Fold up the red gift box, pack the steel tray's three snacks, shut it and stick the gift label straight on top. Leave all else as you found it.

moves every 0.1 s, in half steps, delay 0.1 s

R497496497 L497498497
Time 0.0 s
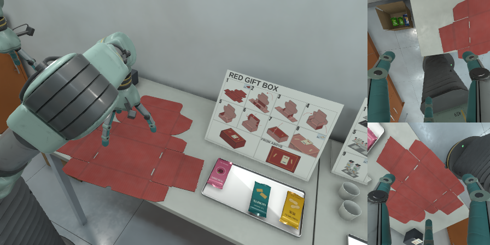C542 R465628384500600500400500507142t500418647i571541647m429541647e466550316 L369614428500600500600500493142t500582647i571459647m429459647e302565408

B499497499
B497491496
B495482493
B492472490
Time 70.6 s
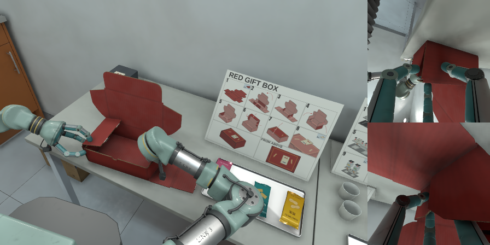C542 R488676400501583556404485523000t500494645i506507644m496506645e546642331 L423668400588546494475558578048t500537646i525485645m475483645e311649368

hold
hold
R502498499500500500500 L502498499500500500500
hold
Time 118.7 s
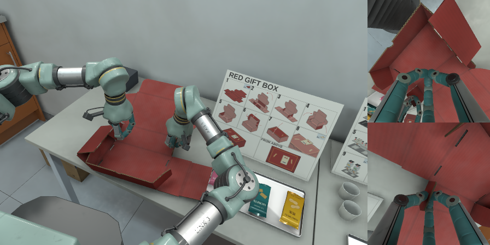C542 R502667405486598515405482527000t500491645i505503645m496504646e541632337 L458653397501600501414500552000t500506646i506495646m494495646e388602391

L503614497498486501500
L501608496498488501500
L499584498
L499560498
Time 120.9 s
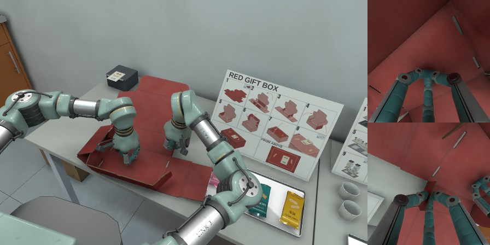C542 R501668402489597522405483526000t500491646i505503645m496503646e544635334 L460682396500600500410500543000t500504644i505496645m495496645e390623394

R479506460525498492500
R479512458525498492500
R479518458523498493500
R483522464521500494500
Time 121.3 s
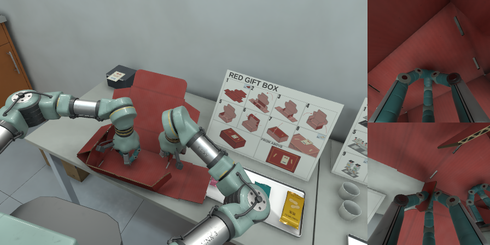C542 R498669396493592538404484523000t500491646i505503645m495503646e548640328 L460682396500600500410500543000t500504644i505496645m496496644e390623394

R486524467519500494500e513526473
R487526472515500495500e513516475
R489526476511498496500e512512478
R491524484506498498500e506512486
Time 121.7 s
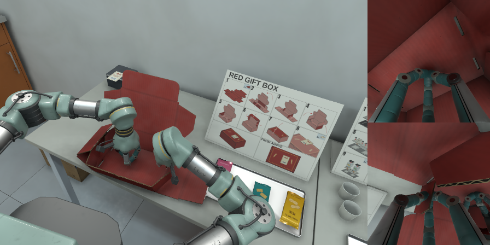C542 R496672391498585552403485521000t500491645i505504645m496504646e551645322 L460682396500600500410500543000t500504644i505496645m496496644e390623394

R495524489e501514491 L497518503
R496526493e499514496 L497490503
R497526497 L496456501t500473480i467520468m532520468
L495424497t500482487i476515479m523515479
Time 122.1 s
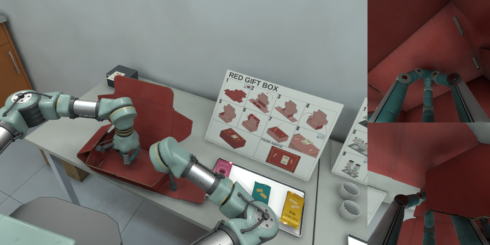C542 R496675389498583556403485519000t500492645i505504645m496504646e553646320 L460682396500600500410500543000t500504644i505496645m495496645e390623394

L491406492t500502497i497503495m503503495
L490408488t500516501i513493501m487494501
L490410488t500516502i514492502m486492502
L490410488t500513503i512492503
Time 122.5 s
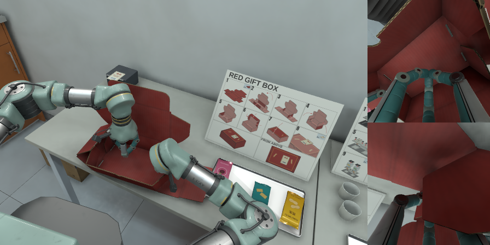C542 R496676389498583556403485519000t500492645i505504645m496504646e553647320 L459668395500600500410500543002t500510644i508496643m493496643e389613393

L489412491t500505501
L481424493501500496500t500510500i509494501m490494501
L474438496503500491500t500517500i515491500m485491500
L463448497505502484500t500523500i521488500m479488500e444494507
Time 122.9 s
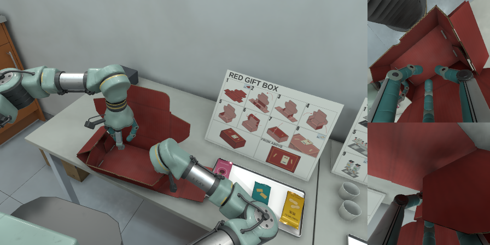C542 R496676389498583556403485519000t500492645i505504645m496504646e553647320 L457652394501600500410501543032t500525646i521488646m479488646e387602391

L460452498506502477500t500525500i523487500m477487500
L454458499506502473500t500521500i520489500m480489500
L448466501508502472500
L442478503509504474500
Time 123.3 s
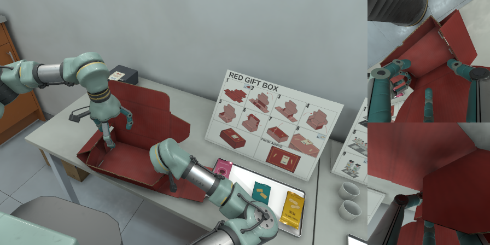C542 R496676389498583556403485519000t500492645i505504645m496504646e553647320 L451643393514599504411511544091t500554647i546473647m454474647e375602392

L440488504509504474500i502499500
L439496506506504473500
L439500506506502473500
L437502507507502475500
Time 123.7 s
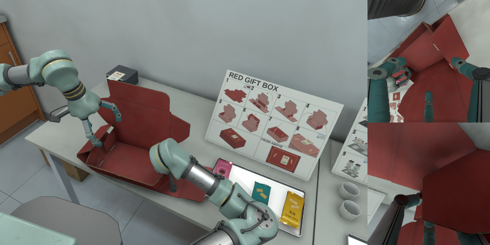C542 R496676389498583556403485519000t500492645i505504645m496504646e553647320 L441640394531595509415523547103t500560647i552470647m448471647e357608392

L439502504509502474500
L439504504509502474500
L442510501508502472500
L449522497508504472500
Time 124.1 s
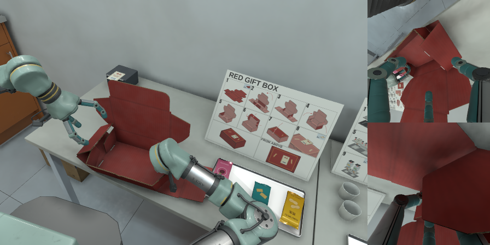C542 R496676389498583556403485519000t500492645i505504645m496504646e553647320 L430641396546588514420534550103t500560647i552470647m448470647e339617388

L458536492509504474500
L471546486509502474500
L484552482509502474500
L492554480509502474500
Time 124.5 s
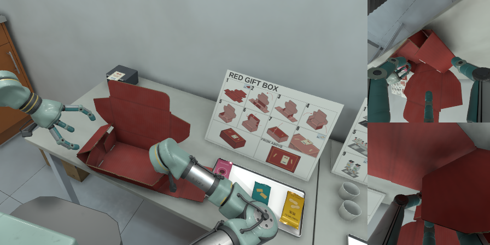C542 R495676389498583556403485519000t500492645i505504645m496504646e553647320 L423646395559579517427543553103t500560647i552470647m448470647e323629380

L495554478509502474500
L495550478507502481500
L498544480
L500534485
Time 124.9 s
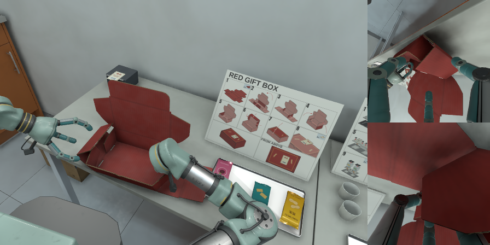C542 R495676389498583556403485519000t500492645i505504645m496504646e553647320 L421656392571567520435551557103t500560647i552470647m448470647e313641372

L501524489
L500512494
hold
hold
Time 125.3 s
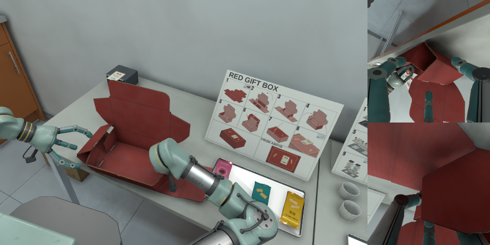C542 R495676389498583556403485519000t500492645i505504645m496504646e553647320 L421662389573565521437552557103t500560647i552470647m448470647e312644370

hold
hold
hold
L499496498
L498496499
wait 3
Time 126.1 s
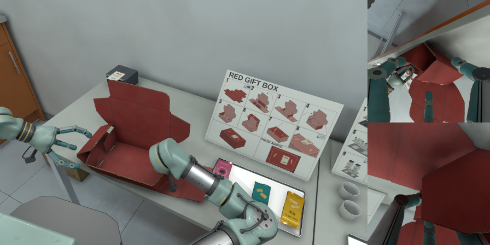C542 R495676389498583556403485519000t500492645i505504645m496504646e553647320 L421662389573565521437552557103t500560647i552470647m448470647e311644370

L516510497498500501500t500501500i501499500m499499500
L530520497
L541528496498502501500t500501500
L539526497498502501500t500495500i497502500m504502500
L527516498496498499500t500494500i496502500
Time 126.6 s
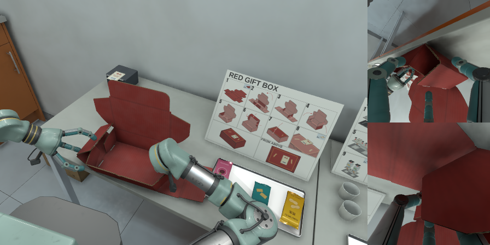C542 R495676389498583556403485519000t500492645i505504645m496504646e553647320 L425665389573566520437553557105t500561647i552470647m448470647e315647372

L513504502494494500500i496502500m504502500
L503498503494492500500i497502500m503502500
L501496504494494502500t500490500i485509499m516510499
L502496506494494502500t500476497i468518493m532520493
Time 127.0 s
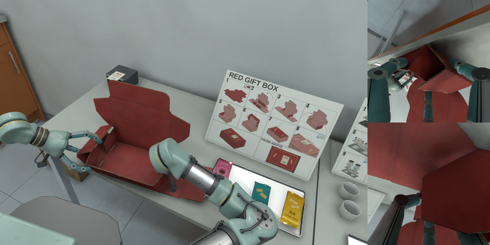C542 R495676389498583556403485519000t500492645i505504645m496504646e553647320 L428667389572566519436555554096t500556647i548472647m452471647e319649375

L504494505494494500500t500465492i459524485m541526485
L503496503496492499500t500478495i473516490m526516490e504494505
L501496504496492499500t500478493i482511493m517510494
L501498504494492500500t500490499i497501502m504503502
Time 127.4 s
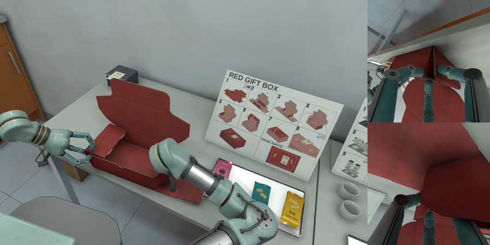C542 R495676389498583556403485519000t500492645i505504645m496504646e553647320 L429667390571567519434557549024t500528642i513493637m487492638e320648376

L501500504493492498500t500495500i501498504m499501503
R499512496 L504500505492490500500t500502501i508495505m492499504
L506500506492490500500t500504502i511493506m488497505
L507500502496496501500t500515503i520488505m478491505
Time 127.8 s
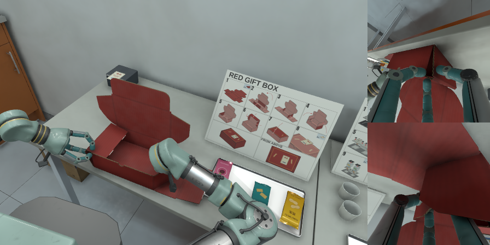C542 R495676389498583556403485519000t500492645i505504645m496504646e553647320 L429667391571567521432559543024t500526644i515492642m487489641e320648376

L505498496504502499500t500507502i511493503m489495503
L506496492510508497500t500510501i514491501m488493501
L506496492511512496500t500502500i506496500m496498500
L506496492511514496500t500502500i502498500
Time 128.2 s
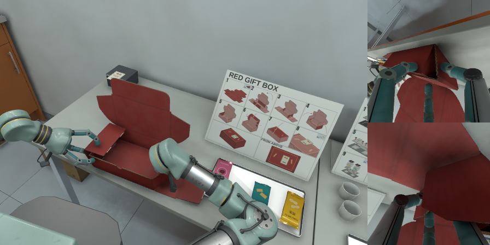C542 R495676389498583556403485519000t500492645i505504645m496504646e553647320 L430667391571567521432559543057t500537647i532482647m470482646e321648376

L506496492511516495500i496502500m502501500
L506496492508518493500t500491498i489506498m510506498
L506498494506520494500t500481494i478513492m522513492
L507498496506522494500t500472490i470517485m530517485
